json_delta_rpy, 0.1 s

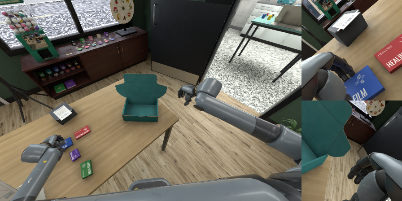R 534 -245 222, 2 1 -100, 98 19 2, 45, tips 17 16 124, 26 78 125, 6 78 125, -15 78 121. L 410 527 16, 2 0 -100, -84 -54 -2, 55, tips 17 -9 123, 27 -81 125, 6 -81 124, -16 -81 121. Base. Head -6 50. Camera 125 -9 736, 63 -6 -77, -10 -100 0

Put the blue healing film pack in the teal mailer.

{"left": {"position": {"x": 0.0, "y": 0.0, "z": 8.0}, "grip": 0.42}}
